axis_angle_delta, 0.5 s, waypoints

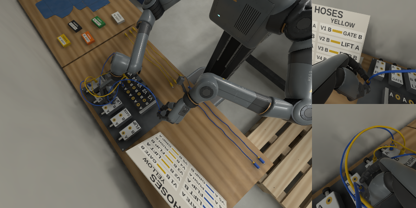R 775 -137 67, 37 60 -71, 57 -75 -34, 12, tips 18 26 124, 25 66 125, 6 44 75, -13 40 66. L 621 97 151, 29 -61 -74, -81 -57 16, 0, tips 17 -37 123, 25 -58 124, 6 -45 64, -14 -43 57. Base. Camera 729 240 754, -18 -29 -94, -78 62 -5

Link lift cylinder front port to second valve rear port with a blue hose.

right position: -1.8 -2.1 2.7; rotation: -0.45 -0.89 0.13 0.1; gripper: 1.1; thumb: -0.1 0.1 0.0; index: 0.0 0.0 0.0; middle: 0.0 0.0 0.1; ring: 0.0 0.0 0.0
left position: 0.2 -0.7 -0.2; rotation: -0.05 0.12 -0.99 0.5; thumb: 0.5 -1.8 -0.7; index: -0.1 2.0 -0.9; middle: 0.0 0.0 0.0; ring: 0.0 0.0 0.0
base: 0.0 0.0 0.0
